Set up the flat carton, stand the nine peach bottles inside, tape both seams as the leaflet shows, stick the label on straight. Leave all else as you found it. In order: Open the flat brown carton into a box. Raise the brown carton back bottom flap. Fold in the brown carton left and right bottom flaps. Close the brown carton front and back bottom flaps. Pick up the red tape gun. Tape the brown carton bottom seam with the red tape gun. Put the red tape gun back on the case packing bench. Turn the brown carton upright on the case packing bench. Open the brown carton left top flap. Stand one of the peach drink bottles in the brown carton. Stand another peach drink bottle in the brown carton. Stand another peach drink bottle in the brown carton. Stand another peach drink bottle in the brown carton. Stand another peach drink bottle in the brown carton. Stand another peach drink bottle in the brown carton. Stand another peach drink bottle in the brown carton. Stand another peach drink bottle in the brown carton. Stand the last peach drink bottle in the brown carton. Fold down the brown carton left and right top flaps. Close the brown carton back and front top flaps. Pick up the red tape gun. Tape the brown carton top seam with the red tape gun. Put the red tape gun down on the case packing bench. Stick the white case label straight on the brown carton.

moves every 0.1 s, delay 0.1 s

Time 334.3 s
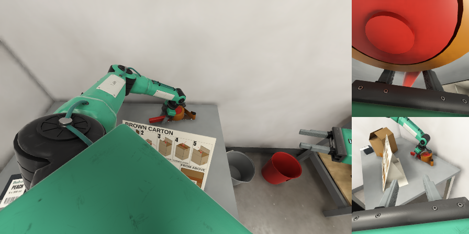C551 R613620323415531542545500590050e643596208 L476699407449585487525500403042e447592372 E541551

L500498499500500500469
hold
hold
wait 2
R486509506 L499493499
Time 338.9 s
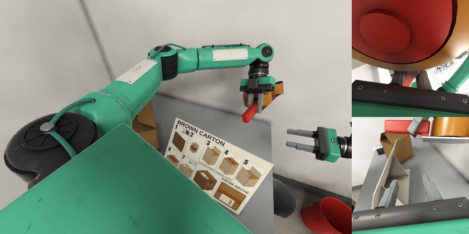C551 R606624326415531543545500589050e642599207 L577613347491565424567448447022e494574371 E541551

B497504514
B499504512
B499508523
B498513539
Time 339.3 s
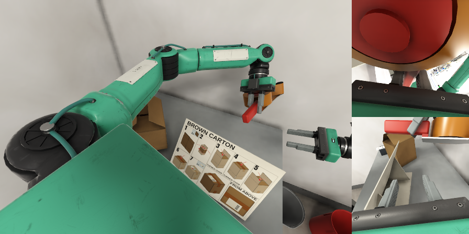C551 R606625327415531543545500589050e640599209 L577613348490565425567449447022e491574372 E541551

L493498504501499498500 B496518552
B495521560
B495522565
B495521564
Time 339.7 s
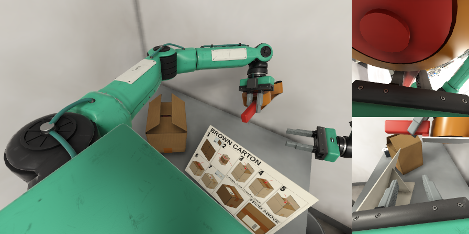C551 R605624326415531543545500589050e641599205 L577613348492565425567448447022e494574370 E541551

B496519558
L502498497 B497516548
B498512534
B499506519
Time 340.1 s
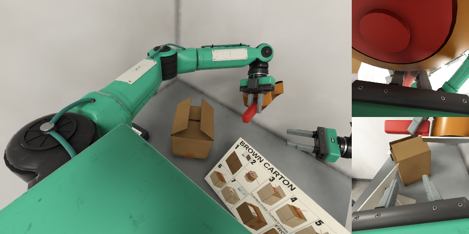C551 R606624326415531543545500589050e641599207 L577613347492565425567448448022e493574371 E541551

B500503511
B501506518
B502511532
B503516547
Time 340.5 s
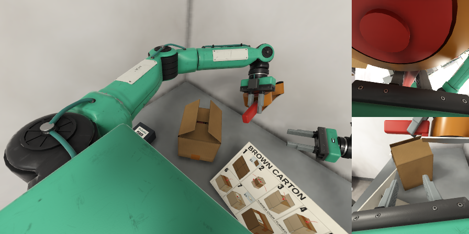C551 R606625327415531543545500589050e639599209 L577613348491566425567449447022e491574373 E541551

B503520559
B503522565
B504522566
B504520562
